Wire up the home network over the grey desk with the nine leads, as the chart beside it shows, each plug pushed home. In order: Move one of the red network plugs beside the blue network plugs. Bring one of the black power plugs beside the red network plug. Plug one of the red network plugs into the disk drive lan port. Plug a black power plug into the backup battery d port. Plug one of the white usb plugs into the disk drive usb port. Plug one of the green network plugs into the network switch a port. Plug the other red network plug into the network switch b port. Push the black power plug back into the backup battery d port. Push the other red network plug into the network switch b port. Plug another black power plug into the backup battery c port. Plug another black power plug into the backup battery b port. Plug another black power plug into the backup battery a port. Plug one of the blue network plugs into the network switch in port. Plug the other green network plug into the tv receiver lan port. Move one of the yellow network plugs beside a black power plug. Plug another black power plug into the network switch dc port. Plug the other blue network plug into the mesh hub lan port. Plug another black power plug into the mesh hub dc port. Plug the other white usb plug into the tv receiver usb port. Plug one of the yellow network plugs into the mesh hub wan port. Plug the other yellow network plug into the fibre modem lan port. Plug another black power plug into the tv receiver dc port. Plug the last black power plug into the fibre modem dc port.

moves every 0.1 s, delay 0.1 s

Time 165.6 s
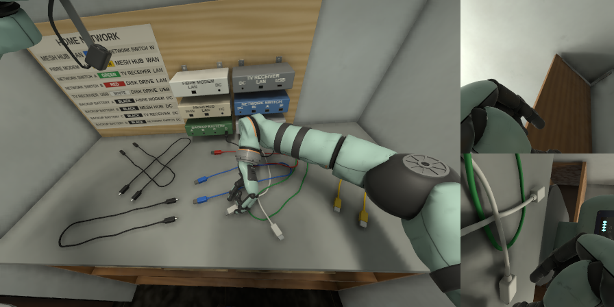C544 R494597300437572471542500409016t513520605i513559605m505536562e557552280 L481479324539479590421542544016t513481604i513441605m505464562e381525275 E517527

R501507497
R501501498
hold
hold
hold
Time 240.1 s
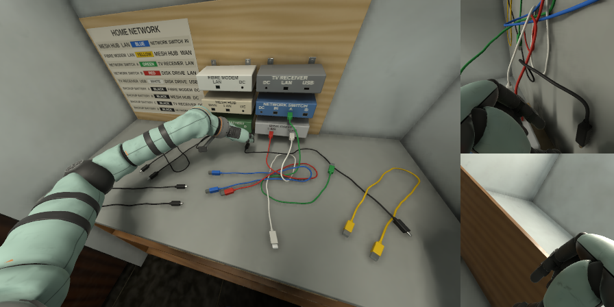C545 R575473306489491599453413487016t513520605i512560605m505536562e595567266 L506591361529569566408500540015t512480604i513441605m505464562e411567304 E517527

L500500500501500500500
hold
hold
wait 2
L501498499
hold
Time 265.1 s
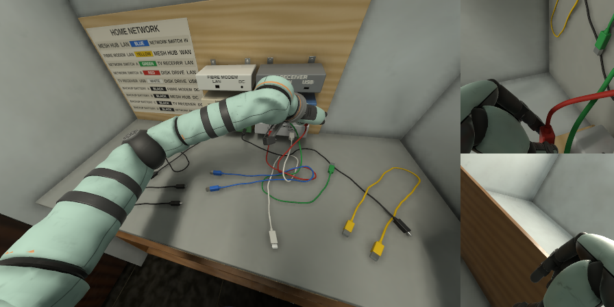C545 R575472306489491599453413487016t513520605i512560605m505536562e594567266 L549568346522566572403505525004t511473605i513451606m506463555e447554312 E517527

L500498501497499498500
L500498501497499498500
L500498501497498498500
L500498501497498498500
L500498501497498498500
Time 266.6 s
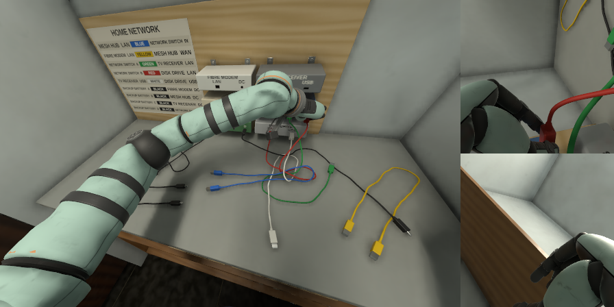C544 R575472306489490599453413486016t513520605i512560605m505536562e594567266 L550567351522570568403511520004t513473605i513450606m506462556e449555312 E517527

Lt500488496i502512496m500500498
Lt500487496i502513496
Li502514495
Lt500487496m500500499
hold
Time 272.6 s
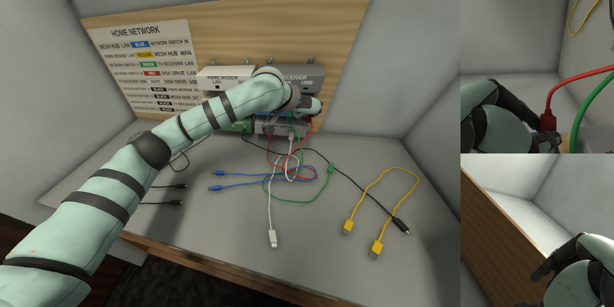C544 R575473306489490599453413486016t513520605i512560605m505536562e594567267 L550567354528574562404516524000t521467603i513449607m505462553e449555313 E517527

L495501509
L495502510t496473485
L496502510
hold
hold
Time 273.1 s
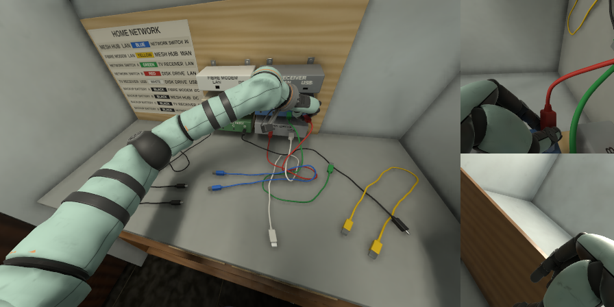C544 R575473307489490599453413486016t513520605i512560605m505536562e594568267 L550567355528574561404516525000t524464602i513447607m505462553e449555313 E517527

L497502508
hold
Lt494474485i508539476
L496502508t495472484i509541475
L496502509t495472483i509541474
L496502510
L496503509
hold
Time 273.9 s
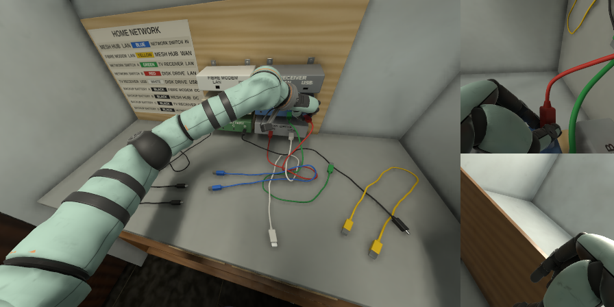C544 R576473307489490599453413486016t513520605i512560605m505536562e594568267 L550567356528574561404516525000t525462601i512447607m505462553e449555313 E517527

hold
hold
hold
L497502508
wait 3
L495502500
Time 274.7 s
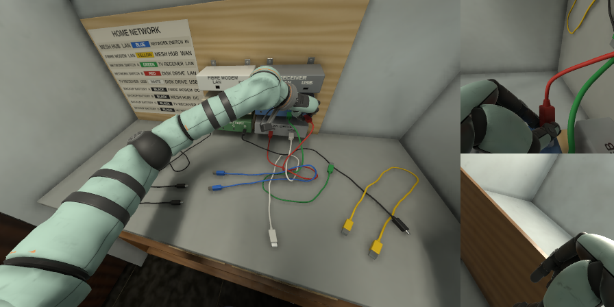C544 R576473307489490599453413486016t513520605i512560605m505536562e594568267 L550567356529574561405516525000t526461600i512446607m505462553e449555313 E517527

L494502492t492481490i508538480
L494501487t491486494i507532485m500500499
L495498484t486490497i504523490
L496496484t484494499i503515494
L497497488t482500501i501508497
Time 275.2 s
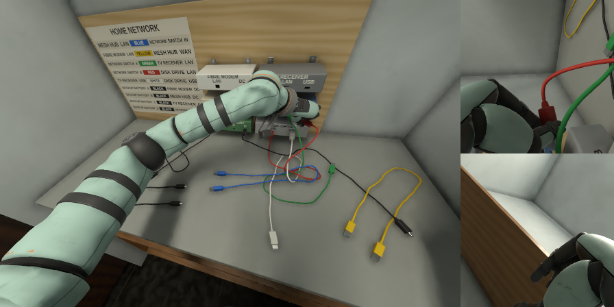C545 R575472306489491599453413487016t513520605i512560605m505536562e594567265 L548568350528573562404516524000t530464601i513452606m505462552e446556312 E517527

L498499494
L499500498t489496499i502509498m500500501
Lt497492498i502510498m500501502
Li501509498
Lt501492498m500500502
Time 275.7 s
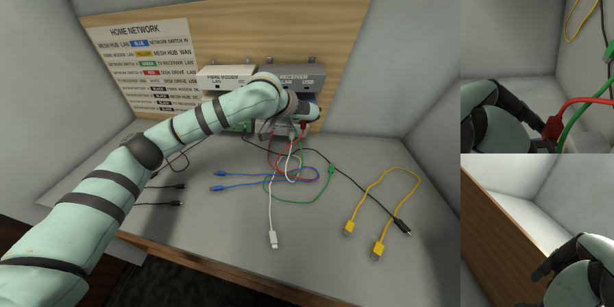C545 R575472306489491599453413487016t513520605i512560605m505536562e594567265 L547568348527573562404516523003t514472605i513449607m505463554e444556312 E517527

hold
hold
Lt501493498
hold
Lm500501501
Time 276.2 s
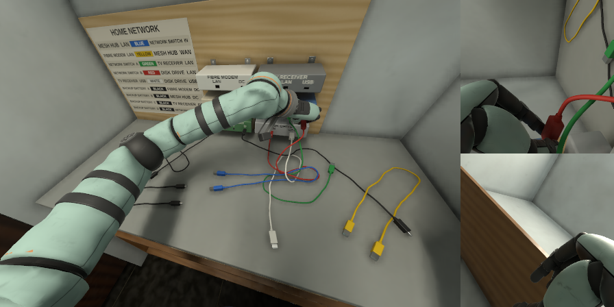C545 R575472306489491599453413486016t513520605i512560605m505536562e594567266 L547568348527573562404516523004t515472605i513449607m505462555e444556312 E517527

hold
L499498497
L496496489
L493494479
L489491469500499500500
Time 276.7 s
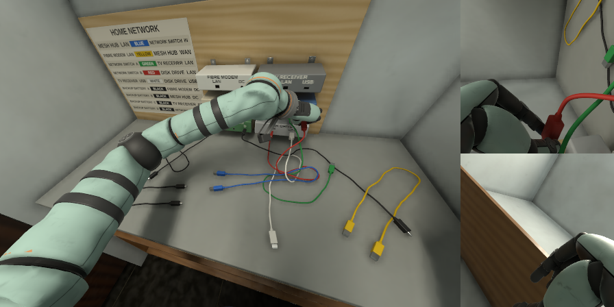C545 R575472306489491599453413486016t513520605i512560605m505536562e594567266 L546567344527573562404516523003t516472605i513449607m505463556e443556312 E517527

L485490461499496501500t501491497i502510497
L477489461498488502500t501489497m500499499
L469489465497480502500t502488496i502511496m500499498
L465489469497475502500t501487495i501512496
L463489473496472502500t502486495m500500498
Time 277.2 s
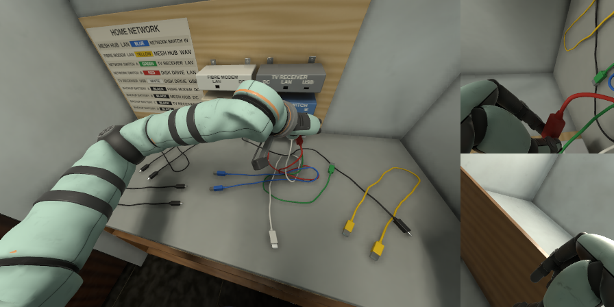C545 R575472306489490599453413486016t513520605i512560605m505536562e594567266 L534562326512575565401515501003t517471605i513449607m505462555e436551312 E517527

L463489475496470503500t501487496
L463490475495470503500t500488496
L465493476495471502500i502513496
L467497478495471502500
L471508482495470501500
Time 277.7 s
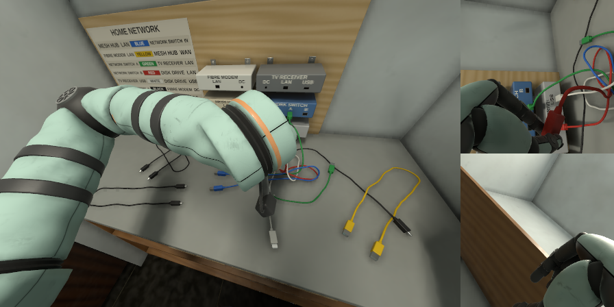C545 R575472306489490599453413486016t513520605i512560605m505536562e594567266 L513559312477580555415510449001t520469604i513449607m505463553e436530310 E517527

L476519485495470501500
L481530488495471500500
L484537491496470500500
L485540492496470499500
L486540492496471498500e526503499
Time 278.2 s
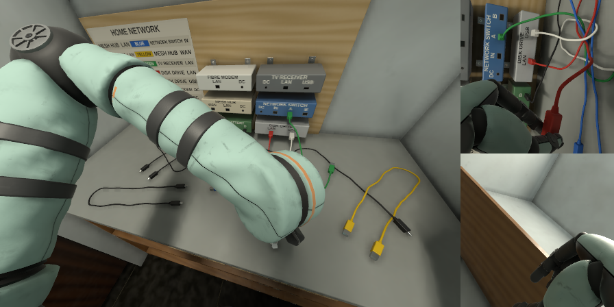C545 R575473306489491599453413487016t513520605i512560605m505536562e594567266 L500575305453584528456505411001t521469604i513449607m505463553e447512304 E517527

L486539492496473498500e522510502
L486537493497476498500e519515503
L491530495498484498500e511517506
L495523498499492499500e506516506
L497516499e504515505
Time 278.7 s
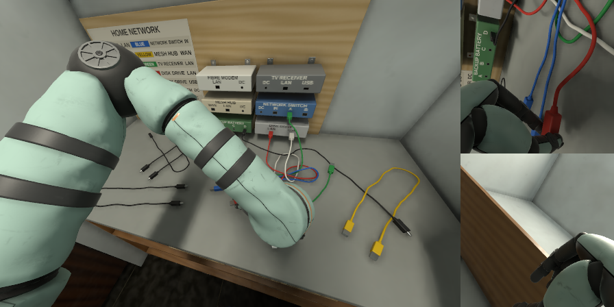C544 R575473306489491599453413487016t513520605i512560605m505536562e594568266 L494596301450586502496500400001t521469604i513449607m505463553e459516304 E517527

Re496501502 L499511498t496493498i501510497
Lt494496499i501508498
L499501499t495496499m500500501
Lt496494498m500500502
hold
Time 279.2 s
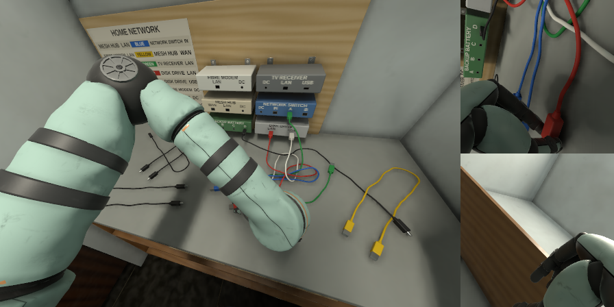C544 R575473306489491599453413487016t513520605i512560605m505536562e594567266 L494600301450586502497500400003t517471605i513449607m505463554e461520305 E517527

hold
hold
hold
Lt499496499i501505499
Lt500499500i500501500
Lt500501500i500499500
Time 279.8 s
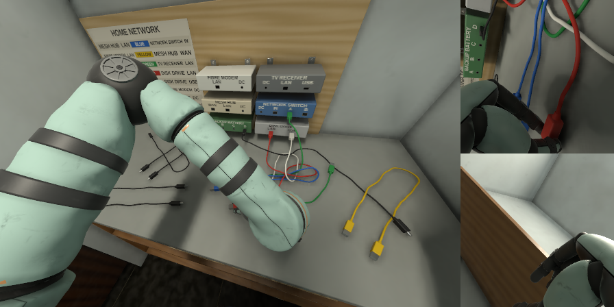C544 R575473306489491599453413487016t513520605i512560605m505536562e594567266 L494600301450586502497500400003t516471605i513448607m505463555e460520305 E517527

Lt500502500i500499500
Lt500502500i500498500
Lt500503500i500497500
Lt499507500i500493499m500500502
Lt498508500i500493499m500501503
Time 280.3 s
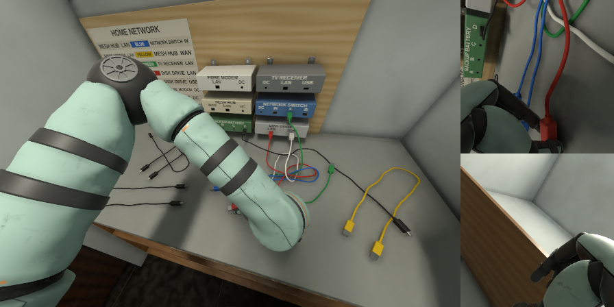C544 R575473306489491599453413486016t513520605i512560605m505536562e594567266 L494600301450586502497500400007t517474605i513446607m505462555e460520305 E517527

Lt497505500i500496499m500500503
hold
Lm500500502
Lm500500502
L499495500t499500500
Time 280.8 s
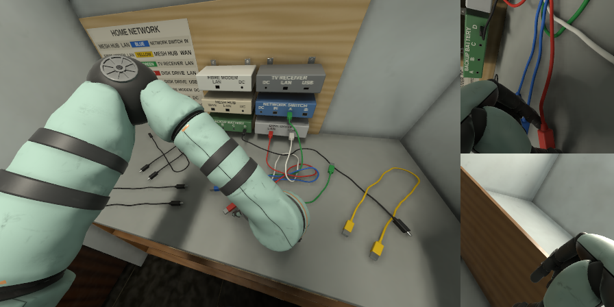C544 R575473306489491599453413487016t513520605i512560605m505536562e594567266 L494600301450586502497500400017t514481605i513440606m505463559e460520305 E517527

L499486500m500500502
L499480499
L500479498499500500500i500501500
L500483499m500500501
L499491500
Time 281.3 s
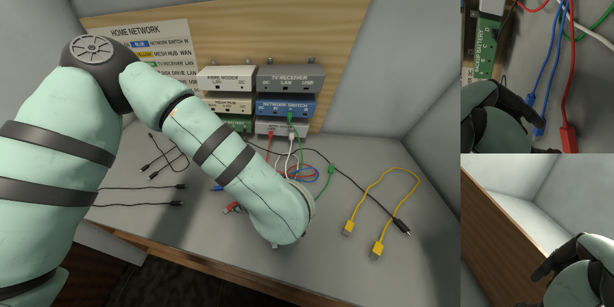C544 R575473306489490599453413486016t513520605i512560605m505536562e594567266 L494593301450587501497499400017t513481605i513440606m505463561e458515303 E517527

Lm500500501
L499498499
L499498499
R498499498500498499500 L499495500501500500500
R495503498498495499500 L499486502502501500500
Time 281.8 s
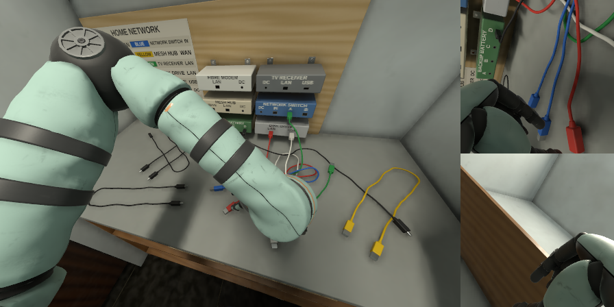C544 R575473306489491599453413486016t513520605i512560605m505536562e594567266 L494591301450586501497499400016t513481605i513441606m505463562e457513302 E517527

R490507498495491499500 L498475503502503501500e489489497
R485512498493487498500 L498462506504505501500e483483494
R482516499492484497500 L497452508505506501500e480477489
R481518499491481497500 L497447509505507502500e477477488
R479519498491480496500 L497445510506508502500e476480488
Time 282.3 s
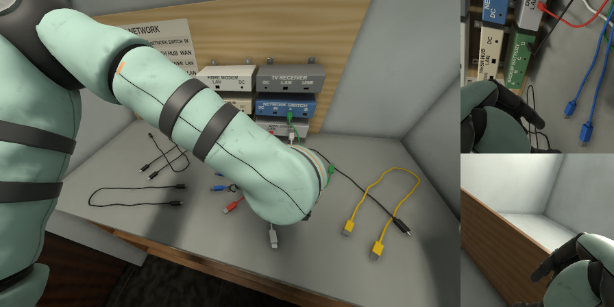C544 R568480306466503594453413485016t513520605i512560605m505536562e594569266 L493572305449585511489506401016t513481605i513441606m505463562e451504298 E517527

R478521499492481494500 L496446512507509502500e476485489
R477522500492481493500 L495447516509512503500e473493494
R477521499492481493500 L494450522512516503500e469505502
R477521499493481492500 L493454527515519503500e464520511
R476522500494481491500 L492459532517523502500e460538519
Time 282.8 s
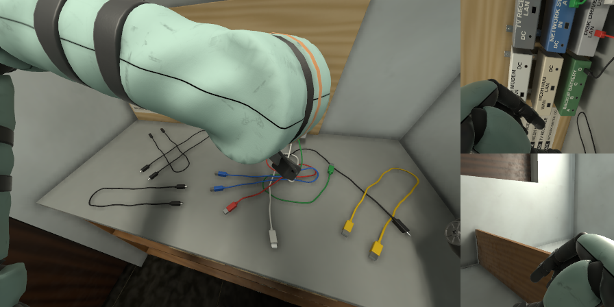C544 R555494305436521574449416481016t513520605i512560605m505536562e592573266 L491544316452579538465522409016t513481605i513441606m505463562e435497294 E517527

R476522500495480491500 L491462535518526502500e455553522
R476521500496481491500 L488463536518526501500e454556515
R476521499497481491500 L487463537518526500500e452551504
R476521498498481490500 L488462537519528499500e451541492
R477522499498481490500 L489462538519529498500e454531484
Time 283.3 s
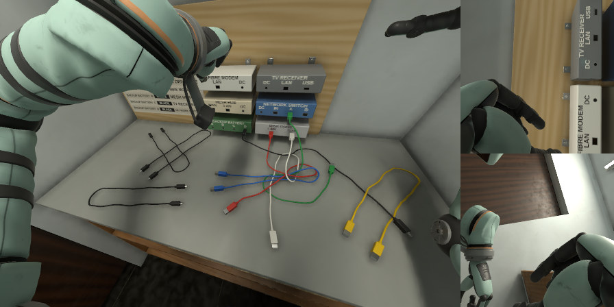C545 R542507304419539544445423467016t513520605i512560605m505536562e588573267 L487522337480560577428544446016t513481605i513441606m505463562e411520300 E517527

R477521499499481490500 L489462538519529498500e460521480
R476522499500481490500 L489464537518529498500
R476522499501482490500 L490466534516528497500
R477522499502482490500 L492471530514524496500
R477522499504481491500 L494477522510517496500
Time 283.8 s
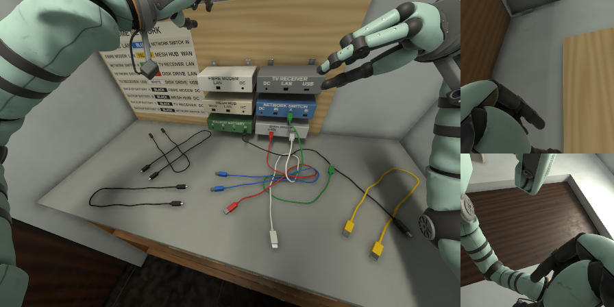C544 R528522304417555514447434447016t513520605i512560605m505536562e584570271 L484503357527534590416555504016t513481605i513441606m505463562e393530291 E517527

R477522499505481491500 L495484514507511497500
R476521498505482491500 L498492506
R476522497506482492500
R476522497507482493500
R476522498507482493500
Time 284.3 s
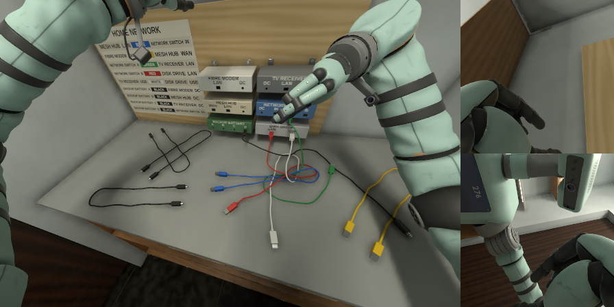C544 R515535303426567491462448424016t513520605i512560605m505536562e578563275 L482497363540525588420556520016t513481605i513441606m505463562e393529291 E517527

R477522498508482493500
R478522498509482494500
R479523497509482496500
R482526497510482497500
R487527498510482497500
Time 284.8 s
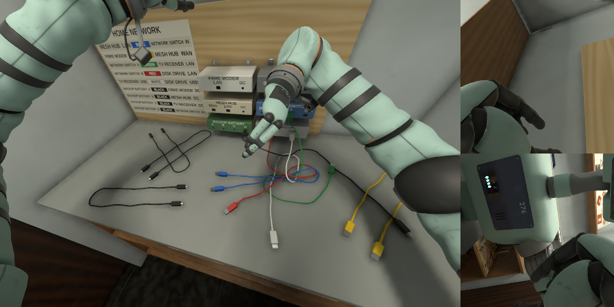C544 R503550302440576477488463408016t513520605i512560605m505536562e568551279 L482497363540525588420556520016t513481605i513441606m505463562e393530291 E517527

R490528498510482498500
R492529497510482500500
R493530497511481500500
R493530498511481501500e478483500
R493530497510482502500e479488500
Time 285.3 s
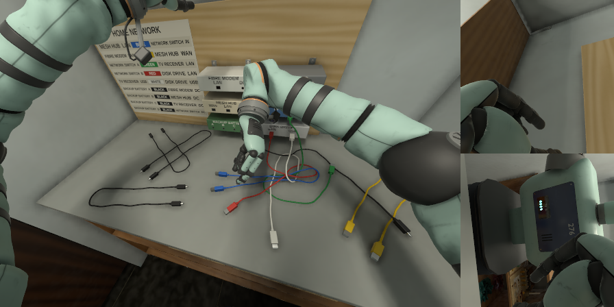C544 R497567302450582472522481404016t513520605i512560605m505536562e557542280 L482497363540525588420556520016t513481605i513441606m505463562e393529291 E517527

R494530497510482503500e480494499
R494530497509482504500e480499499
R495532497508484504500
R497531498506489503500
R499525498503494501500
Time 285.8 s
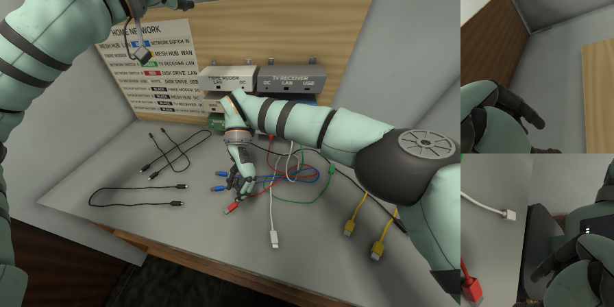C544 R494585301454583470553498415016t513520605i512560605m505536562e548540280 L482497363540525588420556520016t513481605i513441606m505463562e393529291 E517527

R500517498
R501507498
hold
hold
hold
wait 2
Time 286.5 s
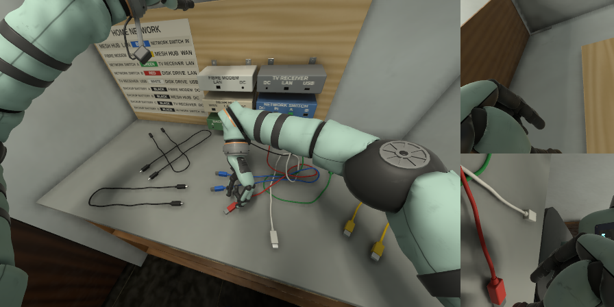C544 R494592302455584469555499417016t513520605i512560605m505536562e546544280 L482497363540525588420556520016t513481605i513441606m505463562e393529291 E517527

R502498497 L502498497
L503498497
hold
R501499497
hold
hold
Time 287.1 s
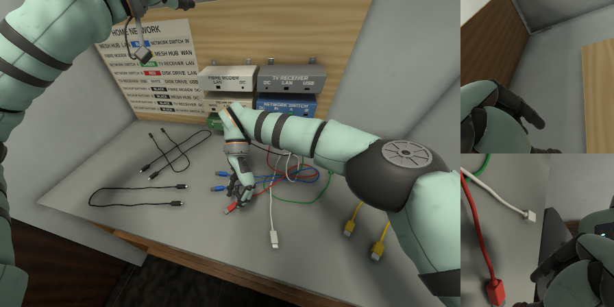C544 R494592301455584469555499417016t513520605i512560605m505536562e547544280 L483497363540525588420556520016t513481605i513441606m505463562e393529291 E517527

R500504498500500501500
R500510499
R500514499500500501500
R500515499
R500513498
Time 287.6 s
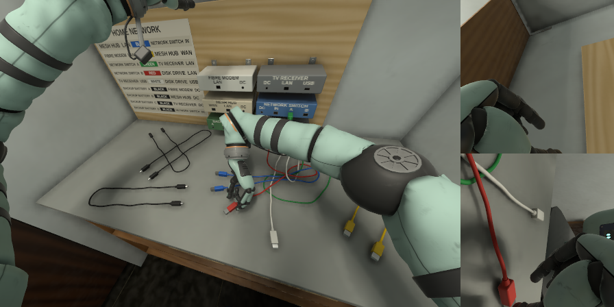C544 R494596302454583469555500417016t513520605i512560605m505536562e546547280 L483497363540525588420556520016t513481605i513441606m505463562e393529291 E517527

R500509498
R501504498
R501501497
R501499497
hold
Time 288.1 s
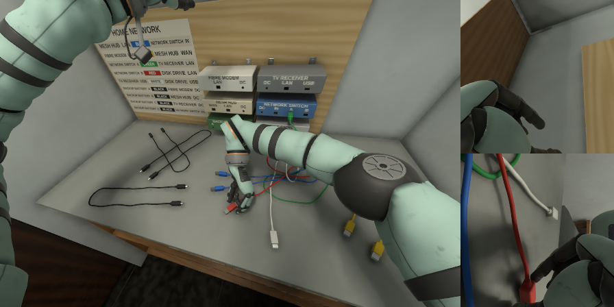C544 R493601302454583469555500417016t513520605i512560605m505536562e545550280 L483497363540525588420556520016t513481605i513441606m505463562e393529291 E517527

Rt500502500i500499500
Rt500505500i500495500
R501498498501501500500t500505500
Rt500505500i500495500
Rt500504500i501495500
Rt500504500i501495500
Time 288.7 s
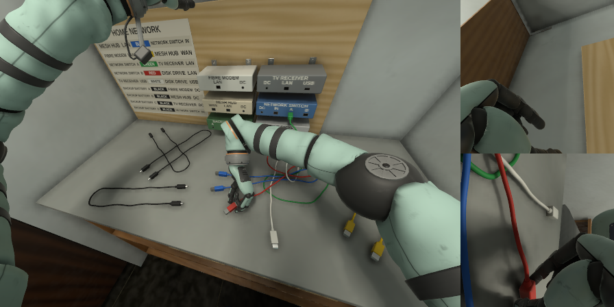C544 R493601302454583470555501416009t513525605i513555605m505536562e546550280 L483497363540525588420556520016t513481605i513441606m505463562e393529291 E517527

Rt499504500i500495500
Rt500505500
R501498497t500503499i500496499
R501490497t501507497i501493497m500500498
R502480498t501510496i502489496m501500497
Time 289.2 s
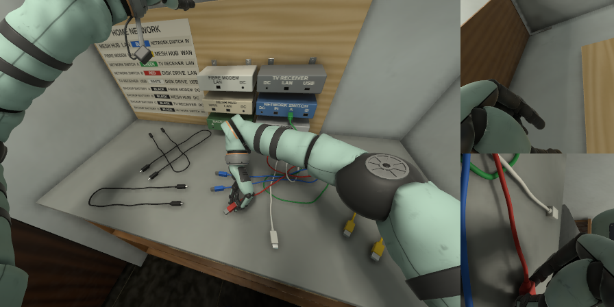C545 R493601302454583470555500416004t513528605i513552606m505536562e546550280 L483497363540525588420556520016t513481605i513441606m505463562e393529291 E517527

R504471499500506501500
R506465499500513501500t501511497m500500497
R509464501499519501500
R510465502499524502500m500500497
R511466502499527502500
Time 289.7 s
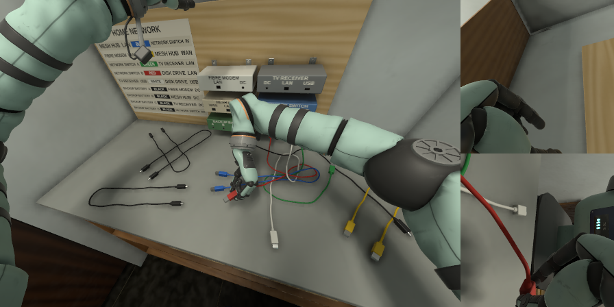C544 R495586303448583479538501408003t513528604i513551605m505537558e556545280 L483497363540525588420556520016t513481605i513441606m505463562e393529291 E517527

R511466503499527502500e534512495
R511466503499527502500m500500498
R510467503499527502500
R511469503499527502500
R513472504499527502500m500500498
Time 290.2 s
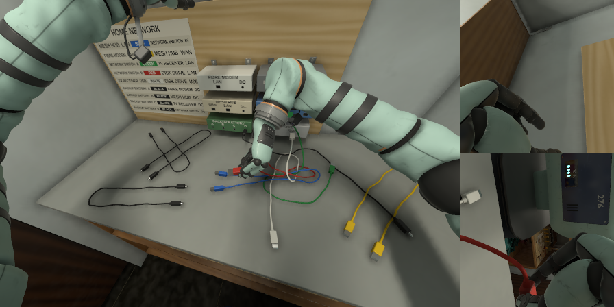C545 R501567307442581509487501401003t513528604i513551605m506537555e575549277 L483497362540525588420556520016t513481605i513441606m505463562e393529291 E517527

R517478507500527502500
R521484509500527502500
R524491511500527502500
R527496512501527502500
R529498513501527502500e523513485
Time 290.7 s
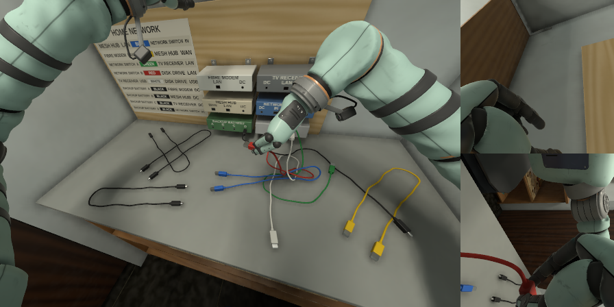C545 R511557313452579538439500421003t513528604i513551605m506537553e590553271 L483497362540525588420556520016t513481605i513441606m505463562e393529291 E517527

R529499514501526501500e520512486
R528499514501527501500 Le502498501
R528499514501527501500
R527500514501527501500
R527502515501527500500
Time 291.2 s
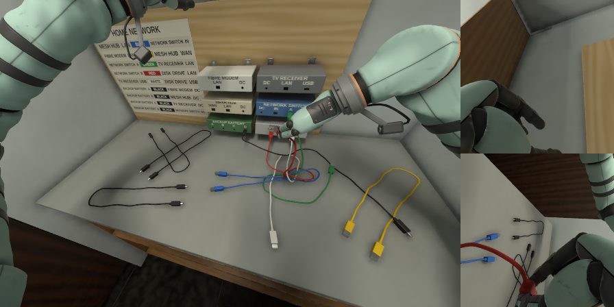C544 R528557322476577559407499463003t513528604i513551605m506537553e602558262 L483497363540525588420556520016t513481605i513441606m505463562e393529291 E517527

R526503516502527500500
R525504516502527500500
R501499499500500500500
hold
hold
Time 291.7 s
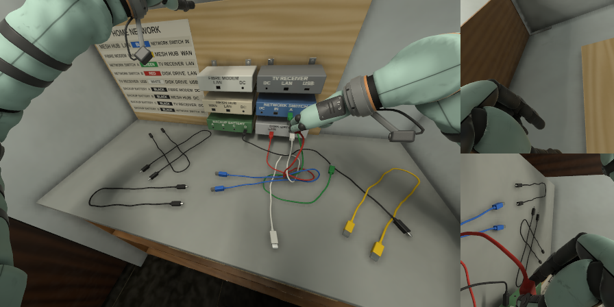C544 R535558326490577563401499485003t513528604i513551605m506537553e605559260 L483497363540525588420556520016t513481605i513441606m505463562e393529291 E517527

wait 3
R501498498
R503498498 B500502500
R505498498 B500504500
R507499497 B500506500
R509498496 B500508500
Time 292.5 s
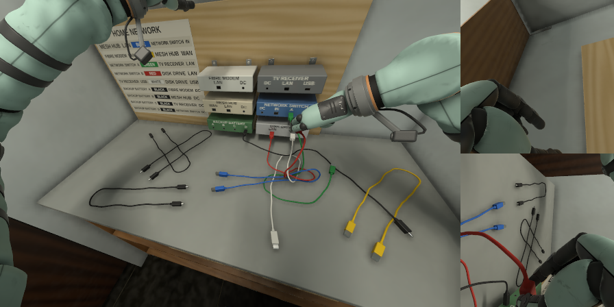C544 R535558326490577563401499485003t513528604i513551605m506537553e606559259 L483497363540525588420556520016t513481605i513441606m505463562e392529291 E517527

R510498496 B500510500
R510499496 B500511501
R512499495 B500512501
R514498495 B500514500
R515498495 B500515500
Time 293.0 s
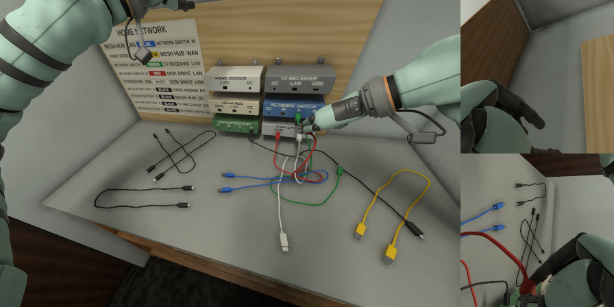C544 R541558325490577563401499485003t513528604i513551605m506537553e609559255 L483497363540525588420556520016t513481605i513441606m505463562e393529291 E517527

R515499495 B499515500
R515499495 B499515500
R515498494 B500515500
R515498495 B500515501
R515499496t502511497m500501499 B500514501
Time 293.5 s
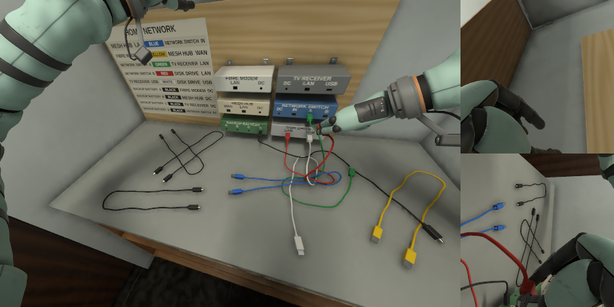C544 R550558322490577563401499485003t513528604i513551605m506537553e614559250 L483497363540525588420556520016t513481605i513441606m505463562e393529291 E517527

R513499495 B500513500
R512499495 B500512500
R510498496 B500510500
R508498497 B500508500
R507499497 B500506500
